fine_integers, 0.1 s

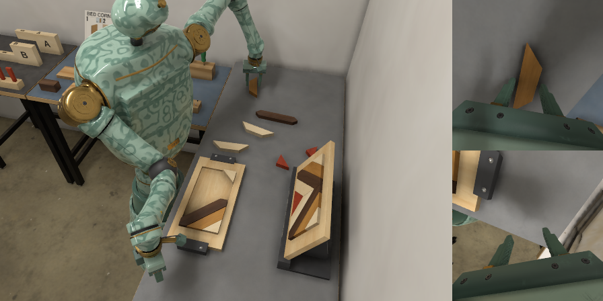R 425 -362 95, -1 -1 -100, 89 -45 -1, 60. L 69 631 34, 1 -1 -100, -81 -58 0, 49. Base. Camera 867 -592 1063, -43 54 -72, 78 62 0
42542,-36228,9496,-26743,-16443,211,6028,6868,63126,3403,27924,-14331,115,4941,0,0,0

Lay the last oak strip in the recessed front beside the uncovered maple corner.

42557,-36250,9491,-26743,-16443,208,6028,6830,63221,2663,27934,-14334,103,4941,9,19,-5
